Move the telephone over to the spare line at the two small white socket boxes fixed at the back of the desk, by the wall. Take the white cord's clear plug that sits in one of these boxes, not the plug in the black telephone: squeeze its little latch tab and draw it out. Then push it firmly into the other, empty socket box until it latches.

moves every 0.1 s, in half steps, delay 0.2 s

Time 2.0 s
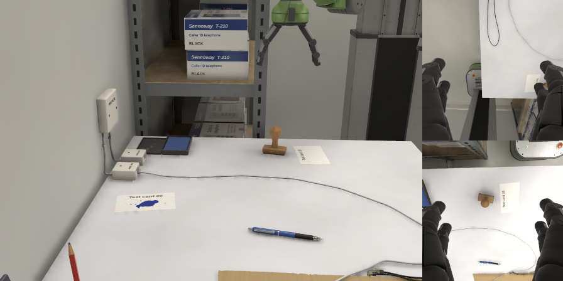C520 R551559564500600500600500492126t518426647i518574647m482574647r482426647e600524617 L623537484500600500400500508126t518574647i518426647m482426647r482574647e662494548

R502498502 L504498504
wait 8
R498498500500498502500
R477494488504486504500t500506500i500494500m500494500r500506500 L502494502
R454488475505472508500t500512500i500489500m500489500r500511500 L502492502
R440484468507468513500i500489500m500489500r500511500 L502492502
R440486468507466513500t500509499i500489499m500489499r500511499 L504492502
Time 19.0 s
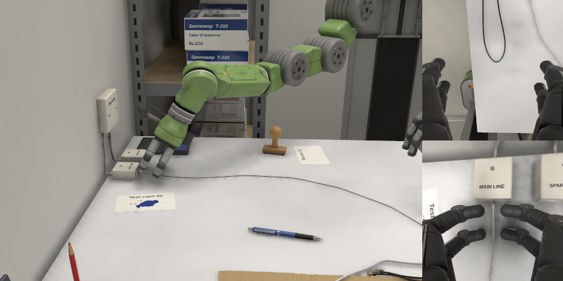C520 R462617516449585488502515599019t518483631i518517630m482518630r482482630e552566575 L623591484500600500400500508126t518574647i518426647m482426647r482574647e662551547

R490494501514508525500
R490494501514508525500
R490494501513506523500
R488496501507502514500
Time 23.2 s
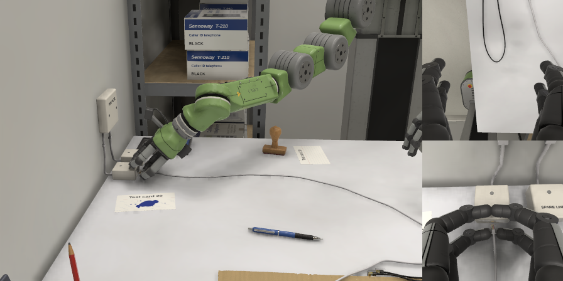C520 R455616517426568506507500600000t518493630i518505630m482512631r482490631e555567569 L623591484500600500400500508126t518574647i518426647m482426647r482574647e662551547

Re496474494 L504472504e500472498
Re494470494 L504468504e500466500
Re494466494 L504466504e500464500
Re494464494 L504466502e500468498
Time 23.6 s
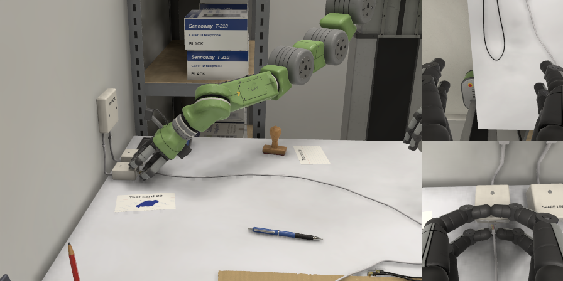C520 R455616516426568506507500600000t518492630i518505630m482512631r482490631e554564569 L623586484500600500400500508126t518574647i518426647m482426647r482574647e662548547

Re494468494 L504472504e500474498
R504496504e496474496 L502478504e500478500
Re496486496
Re498494498 Le500496498
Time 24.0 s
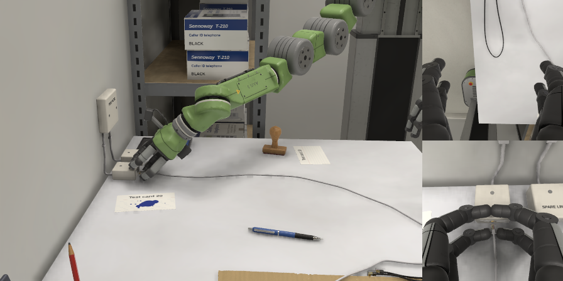C520 R455616516426568506507500600000t518492630i518505630m482512631r482490631e554557568 L623580484500600500400500508126t518574647i518426647m482426647r482574647e662541547

R504496502
L504496502
hold
R504496506
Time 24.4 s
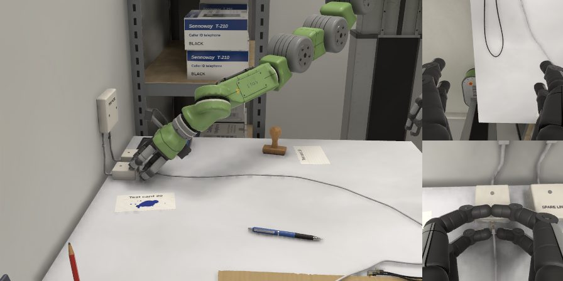C520 R455616516427568506507500600000t518492630i518505630m482512631r482490631e553555568 L623579484500600500400500508126t518574647i518426647m482426647r482574647e662540547

R507494522501506508500
R511492543503514518500
R515494553503518522500
R512492557502518524500
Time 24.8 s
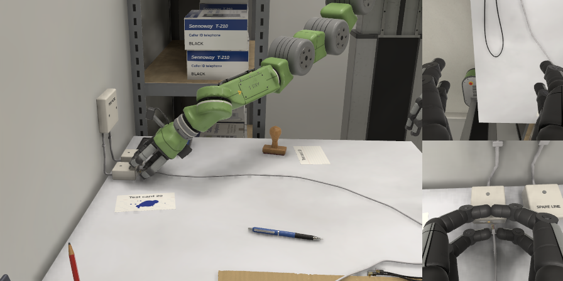C520 R455615519424565508510499599000t518492630i518505630m482512631r482490631e554557569 L623579484500600500400500508126t518574647i518426647m482426647r482574647e662540547

R512492557504518524500 L504498504
R512494555504516524500i500498498
R507496543503512516500
R502498530
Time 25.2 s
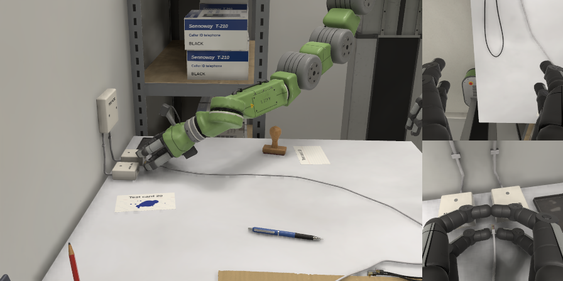C520 R457614531416551520523500597000t518492630i518505630m482512631r482490631e561569575 L623579484500600500400500508126t518574647i518426647m482426647r482574647e662540547

R498498524i500498499
R499500522
R501500516
hold
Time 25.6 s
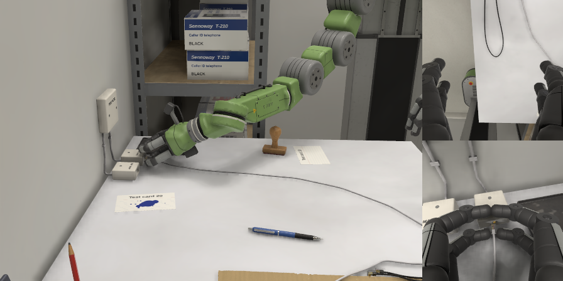C520 R457614537415547523527501596000t518492630i518505630m482512631r482490631e564573578 L623579484500600500400500508126t518574647i518426647m482426647r482574647e662540547

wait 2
R502498502
hold
R500498502
R500498502
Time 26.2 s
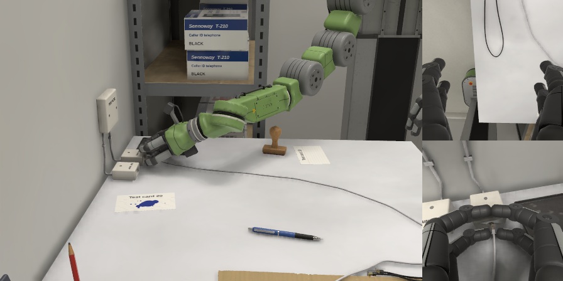C520 R457614539415546524527500596000t518492630i518505630m482512631r482490631e564574579 L623579484500600500400500508126t518574647i518426647m482426647r482574647e662540547

hold
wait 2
R502498502
R500498502500500502500
R500498500
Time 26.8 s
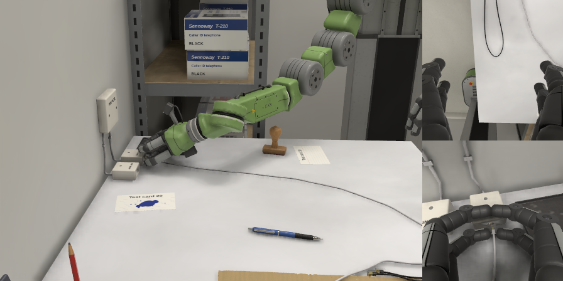C520 R457615539415546524527500596000t518492630i518505630m482512631r482490631e564574579 L623579484500600500400500508126t518574647i518426647m482426647r482574647e662540547

R500498500500498498500
R500500498498496494500
R500502498498494494500
R500500500499494492500
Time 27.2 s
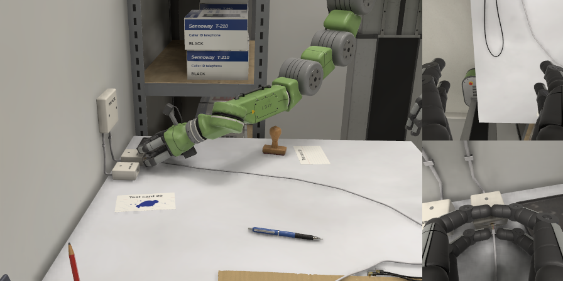C520 R456615538415546523526500596000t518492630i518505630m482512631r482490631e563574579 L623579484500600500400500508126t518574647i518426647m482426647r482574647e662540547

R500498502497488484500r500504498
R498498504496482474500
R496496506494480470500
R496494504494482472500
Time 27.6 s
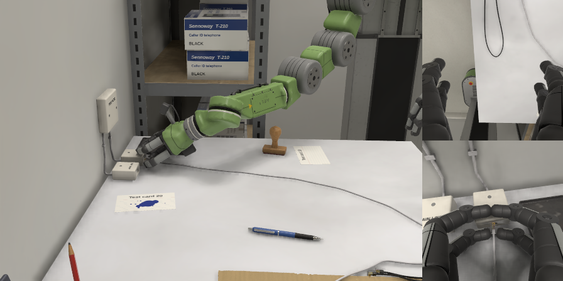C520 R456616538417554517520500598000t518492630i518505630m482512631r482490631e563573581 L623579484500600500400500508126t518574647i518426647m482426647r482574647e662540547

R496494504497488480500
R496494504499496490500
hold
hold
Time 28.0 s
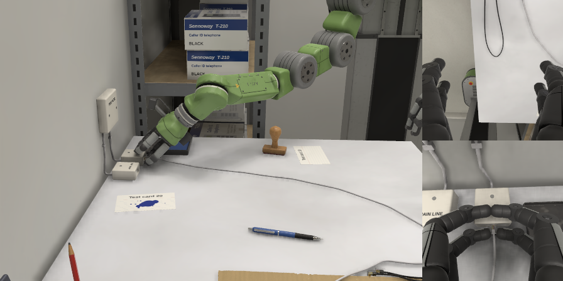C520 R455616538428569506508500600000t518492630i518505630m482512631r482490631e560570584 L623579484500600500400500508126t518574647i518426647m482426647r482574647e662540547

R502498502500500500500
hold
hold
hold
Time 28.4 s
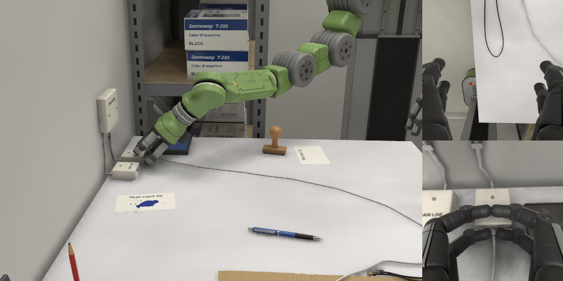C520 R455616538429570506508500600000t518492630i518505630m482512631r482490631e559569584 L623579484500600500400500508126t518574647i518426647m482426647r482574647e662540547

Rt500499500i500501500m500498499r500502499
Rt500495500i500507500m500501499r500497499
Rt500492501i500511501m500504500r500494500
Rr500494500
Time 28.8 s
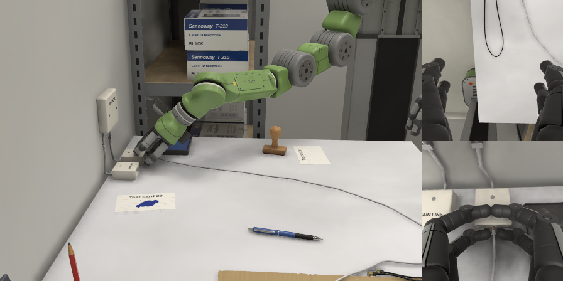C520 R455616538429570506508500600000t518492630i518505630m482512631r482490631e559569584 L623579484500600500400500508126t518574647i518426647m482426647r482574647e662540547

Rt500496500m500503500
Ri500502500r500498500
hold
hold
